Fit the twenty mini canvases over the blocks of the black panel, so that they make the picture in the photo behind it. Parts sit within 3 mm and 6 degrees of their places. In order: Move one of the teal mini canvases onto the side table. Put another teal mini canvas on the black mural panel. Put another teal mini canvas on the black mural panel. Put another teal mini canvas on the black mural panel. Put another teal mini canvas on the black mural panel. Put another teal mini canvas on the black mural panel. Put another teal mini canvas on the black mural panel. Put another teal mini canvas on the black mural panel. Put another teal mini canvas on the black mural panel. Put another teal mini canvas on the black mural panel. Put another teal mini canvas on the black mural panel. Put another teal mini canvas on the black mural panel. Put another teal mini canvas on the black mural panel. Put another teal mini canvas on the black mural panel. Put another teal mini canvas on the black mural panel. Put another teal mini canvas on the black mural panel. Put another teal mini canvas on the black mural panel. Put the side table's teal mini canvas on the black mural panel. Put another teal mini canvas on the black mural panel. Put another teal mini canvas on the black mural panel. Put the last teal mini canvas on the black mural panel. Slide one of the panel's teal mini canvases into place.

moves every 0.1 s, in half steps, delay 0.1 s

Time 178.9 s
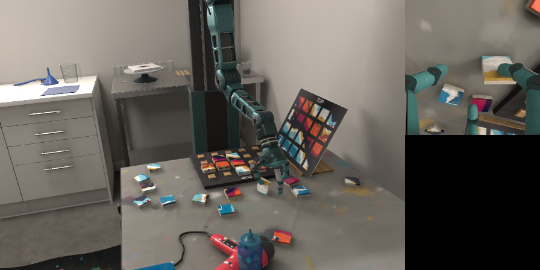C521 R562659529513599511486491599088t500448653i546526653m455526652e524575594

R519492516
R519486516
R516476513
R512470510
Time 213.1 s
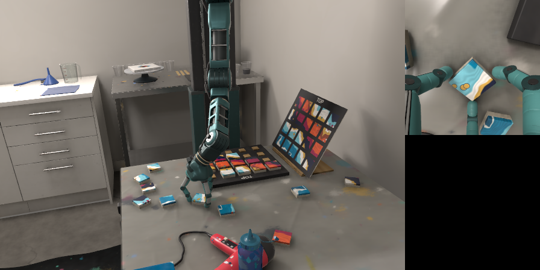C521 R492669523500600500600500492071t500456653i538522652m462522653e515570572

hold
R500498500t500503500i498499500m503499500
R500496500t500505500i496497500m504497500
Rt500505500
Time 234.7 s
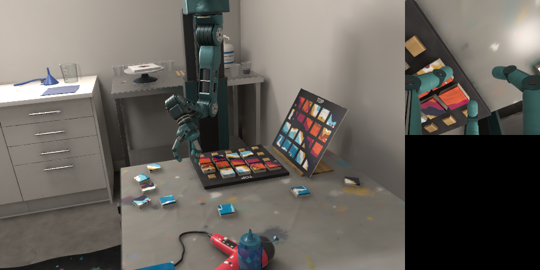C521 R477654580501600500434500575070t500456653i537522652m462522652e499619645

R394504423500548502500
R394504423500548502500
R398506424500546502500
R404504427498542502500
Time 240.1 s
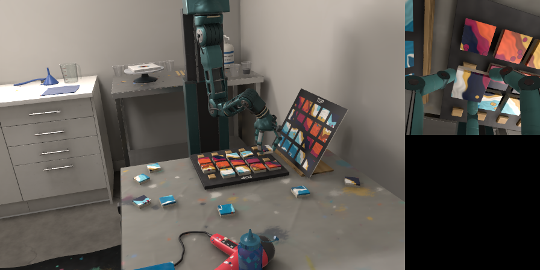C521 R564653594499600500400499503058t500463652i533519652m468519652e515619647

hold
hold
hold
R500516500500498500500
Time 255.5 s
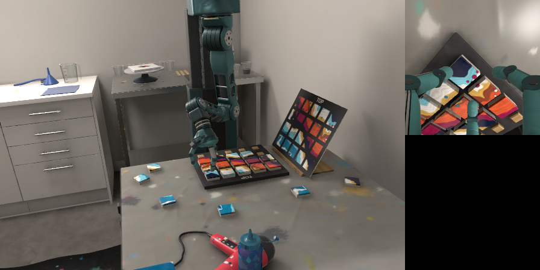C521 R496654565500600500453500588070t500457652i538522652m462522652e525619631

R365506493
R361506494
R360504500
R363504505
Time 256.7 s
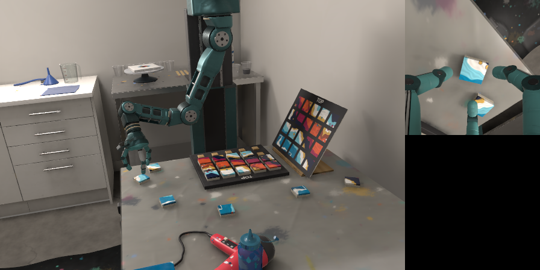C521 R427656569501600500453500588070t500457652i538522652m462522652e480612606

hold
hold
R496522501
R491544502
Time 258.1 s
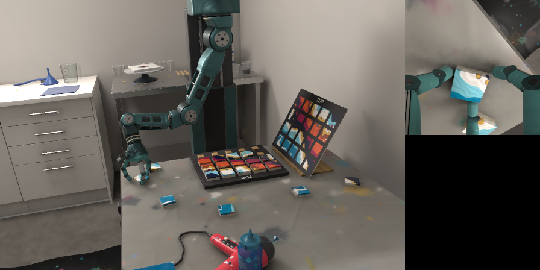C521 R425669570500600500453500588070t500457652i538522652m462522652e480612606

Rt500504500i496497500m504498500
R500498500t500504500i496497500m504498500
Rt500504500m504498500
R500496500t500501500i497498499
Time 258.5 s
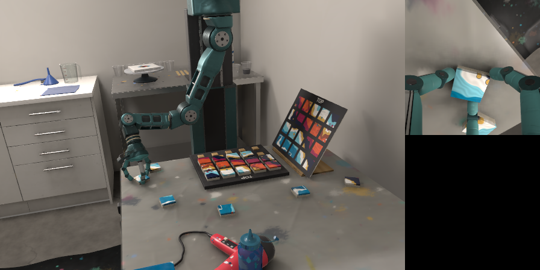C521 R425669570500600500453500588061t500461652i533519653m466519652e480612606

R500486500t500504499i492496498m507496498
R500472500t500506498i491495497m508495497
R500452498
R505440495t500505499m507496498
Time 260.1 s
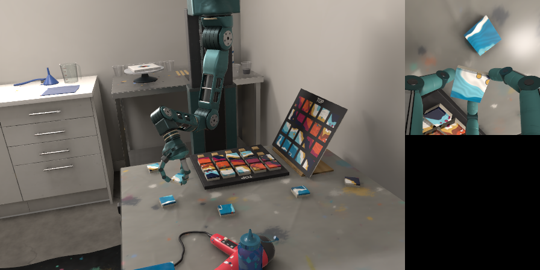C521 R473654537500600501433499575058t500462652i532519652m468519652e501617599

R632498488498482498500
R635498499498482498500
R632500511498482498500
R632500521500482498500
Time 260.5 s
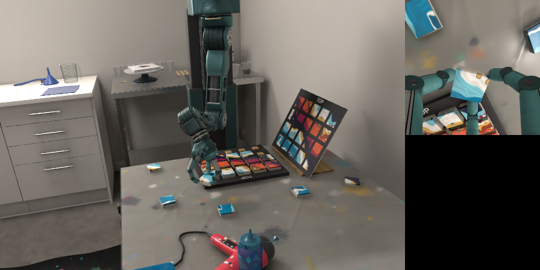C521 R501654534499600500425499566058t500462652i532519652m468519652e510619603

R628500532500482498500
R626500544500480498500
R619500557500480498500
R613500568498480498500
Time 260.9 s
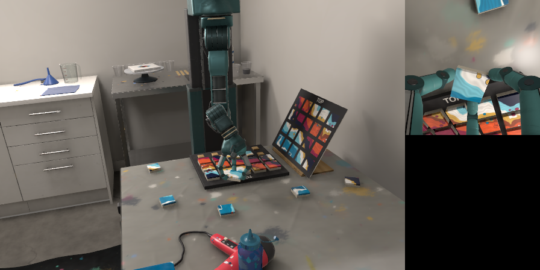C521 R527654540499600501417499555058t500462652i532519652m468519652e516620611

R605500581498478498500i493495498m506496499
R597498591500478498500
R587498602500478498500
R575500610500476498500
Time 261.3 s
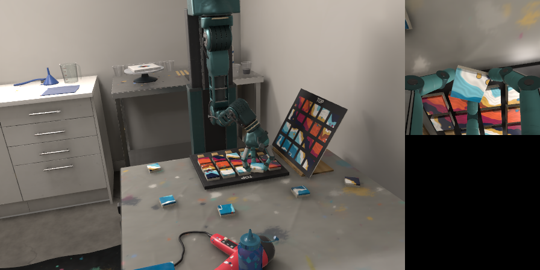C521 R550653556499600500409499542058t500462652i532519652m468519652e515620622

R559500619500476498500
R546500625502476498500
R527500629502474500500
R510500630502472500500
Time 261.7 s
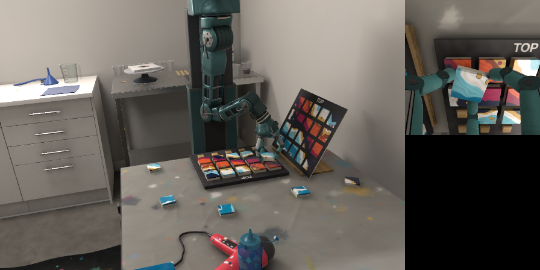C521 R563653580499600499403500526058t500462652i532519652m468519652e504619631

R491500622502472498500
R480500606502474498500
R478500571500482498500
R484500540500490500500
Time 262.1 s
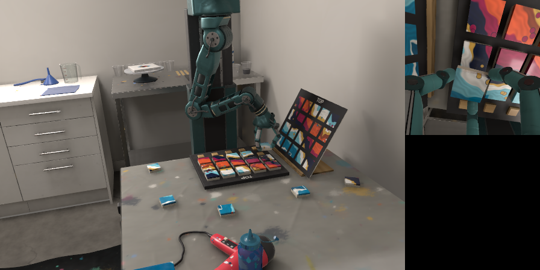C521 R562653605499600500400500507058t500462652i532519652m468519652e486614630

R493500517502496500500i493495498m507495498
Ri493495498m507495498
Ri493495498m507495498
Ri493495498m507495498
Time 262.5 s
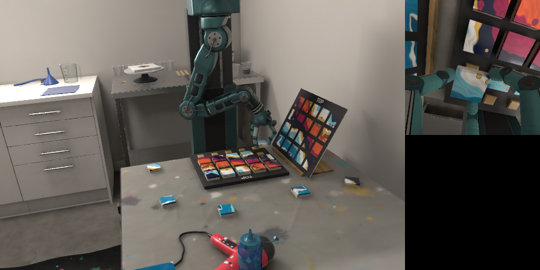C521 R560653610500600500400500502058t500462652i532519652m468519652e481613627

R500502500i493495498m507495498
R498516500500498500500i493495498m506495498
R498530500i493495498m506495498
R498538500500498500500i493495498m506495498
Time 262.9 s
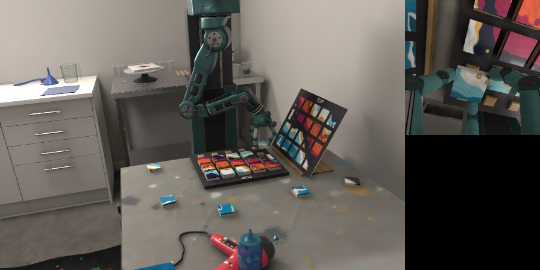C521 R560655610500600500400500501058t500462652i532519652m468519652e481612627

R500538500i493494498m506495498
R500532500i493494498m506495498
R500526500i493494498m506495498
R500518500i494494498m506495498
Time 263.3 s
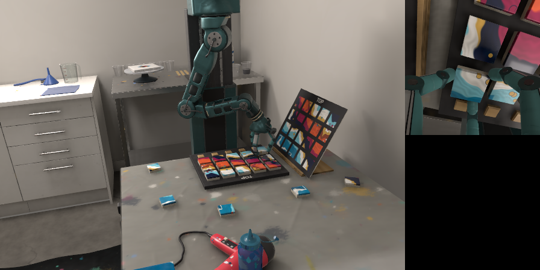C521 R560662610500600500400500501058t500462652i532519652m468519652e480612628

R498514500i493494498m506495498
Ri493494499m505496499
Ri493494498m505496499
Ri492493498m505496499
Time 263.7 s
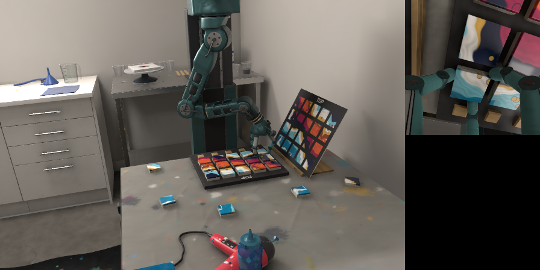C521 R560665610500600500400500501058t500462652i533519652m469518652e479611628

Ri492493498m505496499
Rt500504499i494495498m504497499
Rt500501500i498498500m501499500
R500498502t500499500i501500500m499500500
Rt500499500i501501500m499501500
R500498500t500498500i501501500m498501500
Rt500498500i502501500m497502500
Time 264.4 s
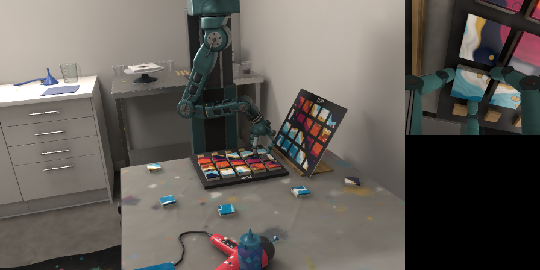C521 R560664610500600500400500501061t500461652i535520653m468519652e479611628

R502496500t500496500i503502500m496502500
R502488500m496502500
R500480500
R500468500m498501500
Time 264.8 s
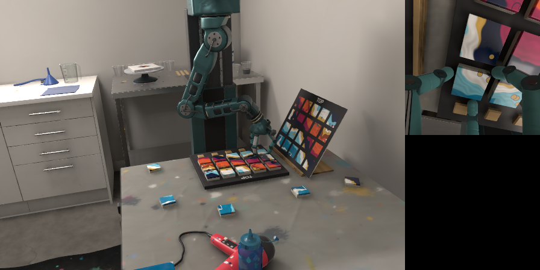C521 R560663610500600500400500501068t500457652i537522653m464521652e479611628

R500460500t500499500
R500458498
R500466498
R500480500
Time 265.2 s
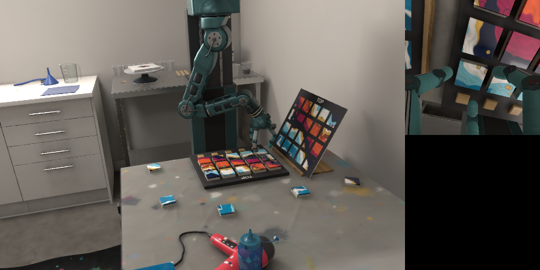C521 R560656610500600500400500501071t500456652i538522653m463522652e480612628

hold
hold
R500500500
B501500500
B510500500
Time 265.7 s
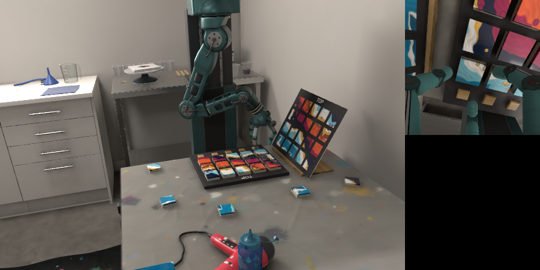C521 R560653610500600500400500501071t500456652i538522653m463522652e481612628

B524500500
B536500500
B537500500
B526500499
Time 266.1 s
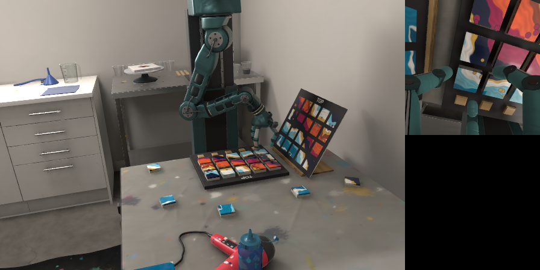C521 R561653603500600499400500501071t500456652i538522653m462522652e482612619

hold
hold
hold
hold
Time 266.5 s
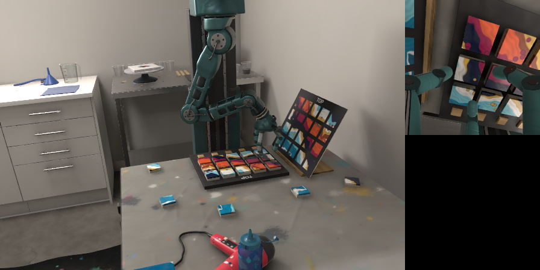C521 R563653595500600500400500501071t500456652i538522653m462522652e484612613

hold
hold
hold
hold
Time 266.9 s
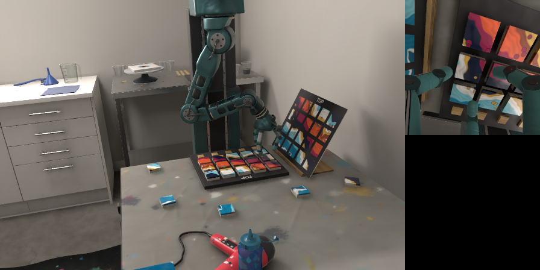C521 R563654595500600500400500501071t500456652i538522653m462522652e484612613

hold
hold
R508500491
R516498481500500502500
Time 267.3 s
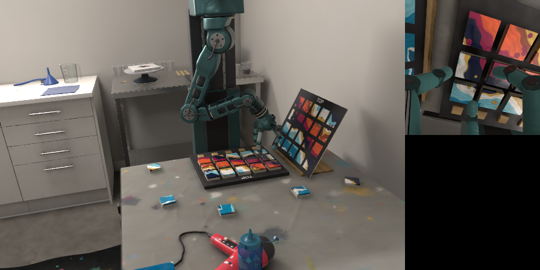C521 R563653596500600500400500501071t500456652i538522653m462522652e484612613

R537496456499502504500
R554490429
R565484404499500504500
R567480390
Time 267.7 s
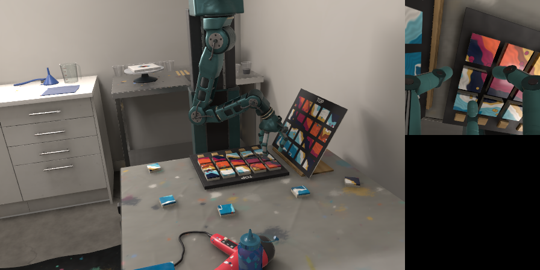C521 R569652587498600500400498502071t500456652i538522653m462522652e496617614

R566478384500496502500
R566478386500496500500
R573480392500494498500
R581484401501490496500
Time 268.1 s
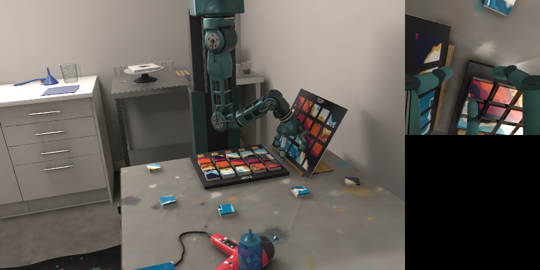C521 R583648564497600500400497500071t500456652i538522653m462522652e522620601

R595492414501482494500
R609502427503474494500
R617514440501458494500
R619522453497446493500
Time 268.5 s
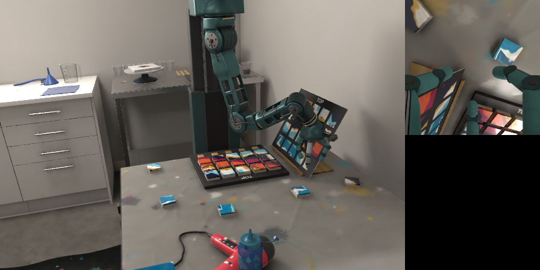C521 R602647546499600502401499488071t500456652i538522653m462522652e541615584

R621528474497450493500
R623530494497462495500
R615532517498478498500
R602530533498488502500
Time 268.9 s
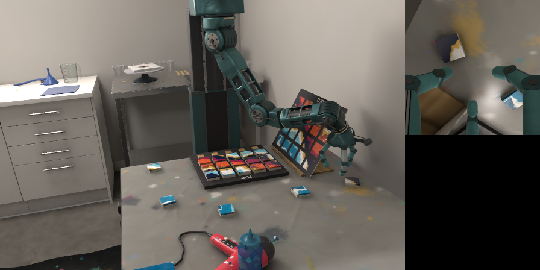C521 R627652539501600501410502456071t500456652i538522653m462522652e559603571

R569522531
R537512521498498500500
R512506510
hold
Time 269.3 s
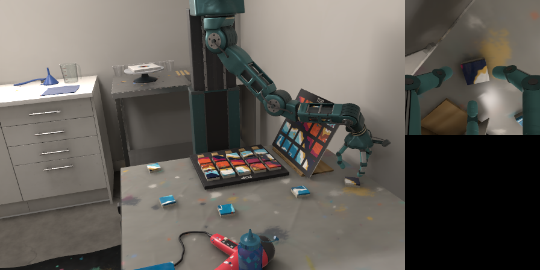C521 R642656544499600500413500452071t500456652i538522653m462522652e571594570

hold
hold
R494524497
R491544494
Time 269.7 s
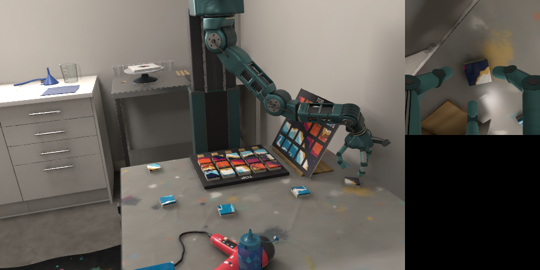C521 R643656545500600500413500451071t500456652i538522653m462522652e571594571

R491556494500502500500
R496548497
R498538500
R500522500
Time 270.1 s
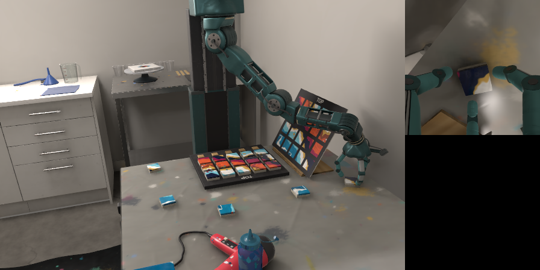C521 R641666544500600500412500452071t500456652i538522653m462522652e571594570

R500510500
R500504500
hold
hold
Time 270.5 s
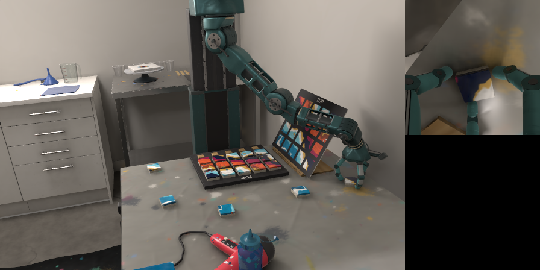C521 R641669544500600500412500452071t500456652i538522653m462522652e572593569

R500498500t500502501i497498500m502499501
Rt500505501i495497500m504498501
R500498500t500505500m504498500
Rt500506500i495497500m505497500
Rt500503499i497498499m503498499
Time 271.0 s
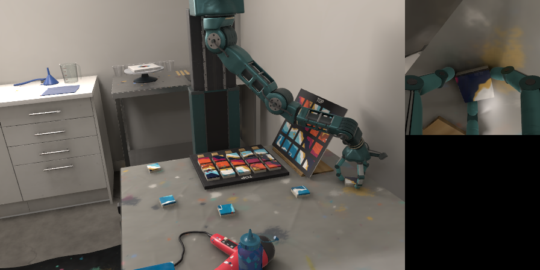C521 R641669544500600500412500452063t500460653i534520653m465520653e572593569

R500498500t500505498i493496498m507496498
R500486500t500507498i491495497m509495497
R500470500m508495498
R498452500
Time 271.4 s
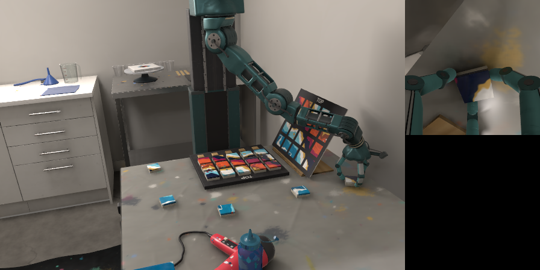C521 R641667544500600500412500452058t500462652i532518652m468519652e572593570

R495440495498498500500i493496498
R482444476488492498500
R468458453477484494500
R449478423461472491500
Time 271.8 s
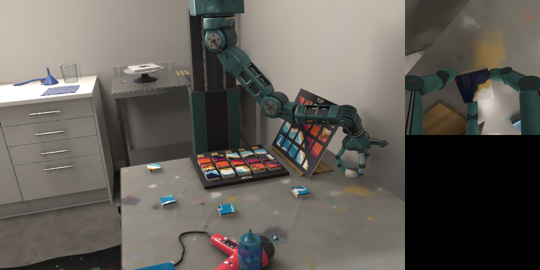C521 R639656540502600494414499449058t500462652i532518652m468519652e569597571

R435492402447462488500
R426500393439456491500
R424500394434452492500
R422492404431448497500
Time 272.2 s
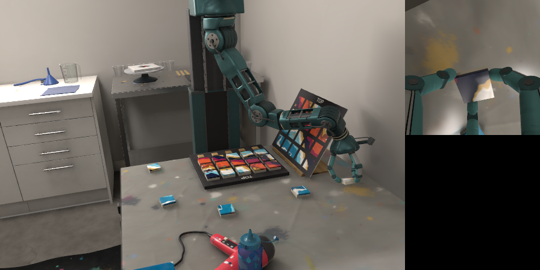C521 R626654520516591461430482431058t500462652i532518652m468519652e557605572

R418482414428446503500
R418472428429444509500
R419468442430444513500
R420468459432442518500
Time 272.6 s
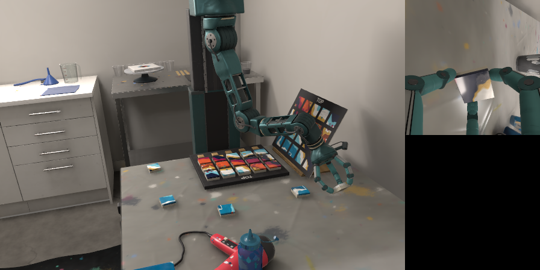C521 R610649502536564432460445427058t500462652i532518652m468519652e542613577

R421470475434442524500
R423474490440444529500
R425478500443444534500
R424488512446444539500
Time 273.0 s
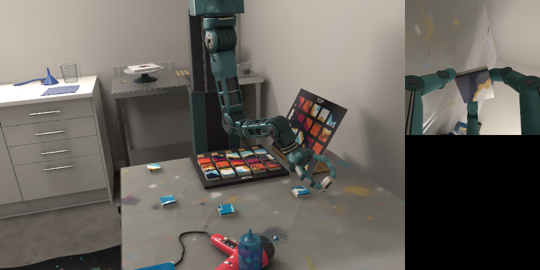C521 R594643497557540428499413451058t500462652i532518652m468519652e530618585

R423494522447444543500
R421502530453444546500
R418510538458444551500
R415518543463446556500
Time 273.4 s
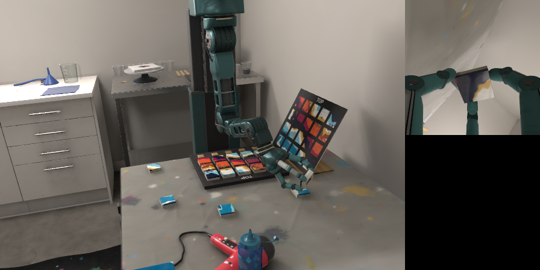C521 R578642502572536441539408492058t500462652i532518652m468519652e522620594

R412524549467446559500
R407528554472444562500
R400532557478444565500
R395532560483446568500
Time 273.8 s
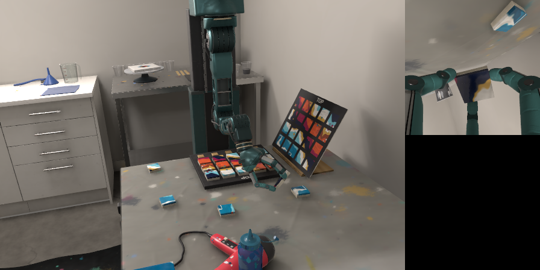C521 R559647513572556460568434532058t500462652i532518652m468519652e519620604

R391530561487448569500
R389520561493448568500
R387510560500450567500
R385502560506454566500
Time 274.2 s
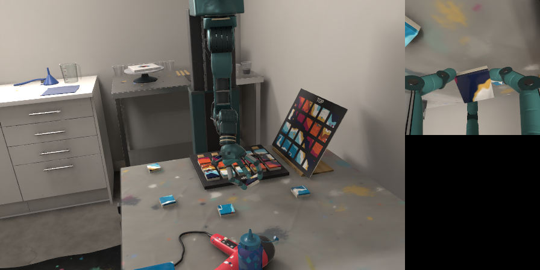C521 R535653526550584478573473563058t500462652i532518652m468519652e519620612

R383498558510458565500
R391498551513462559500
R402498543515468552500i494495498m507495498
R432500528511478537500i494495498m507495498
